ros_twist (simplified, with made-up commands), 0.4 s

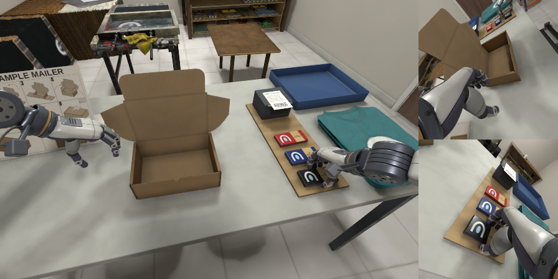R 410 -418 26, 1 0 -100, 100 -3 1, 54, tips 15 13 125, 21 83 125, 4 82 126, -13 81 122, -27 82 110. L 522 195 133, 0 0 -100, -34 94 0, 62, tips 15 -8 124, 21 -85 125, 4 -86 125, -13 -86 121, -28 -88 109. Base. Head -12 46. Camera 129 -17 553, 68 -14 -72, -21 -98 0

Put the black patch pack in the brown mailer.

right_twist: {linear: {x: 0.000, y: 0.000, z: 0.052}, angular: {x: 0.00, y: 0.00, z: 0.00}}
right_gripper: {position: 0.036}
right_thumb: {thumb_x: 0.000, thumb_y: 0.013, thumb_z: -0.004}
right_index: {index_x: 0.000, index_y: -0.010, index_z: -0.003}
right_middle: {middle_x: 0.000, middle_y: -0.009, middle_z: -0.002}
right_ring: {ring_x: 0.000, ring_y: 0.000, ring_z: 0.000}
right_little: {little_x: 0.002, little_y: -0.009, little_z: 0.000}
left_twist: {linear: {x: 0.000, y: 0.000, z: 0.000}, angular: {x: 0.00, y: 0.00, z: 0.00}}
left_gripper: {position: 0.062}
left_thumb: {thumb_x: 0.000, thumb_y: 0.000, thumb_z: 0.000}
left_index: {index_x: 0.000, index_y: 0.000, index_z: 0.000}
left_middle: {middle_x: 0.000, middle_y: 0.000, middle_z: 0.000}
left_ring: {ring_x: 0.000, ring_y: 0.000, ring_z: 0.000}
left_little: {little_x: 0.000, little_y: 0.000, little_z: 0.000}
cmd_vel: {linear: {x: 0.000, y: 0.000}, angular: {z: 0.000}}
head: {pan: 0.00, tilt: 0.00}
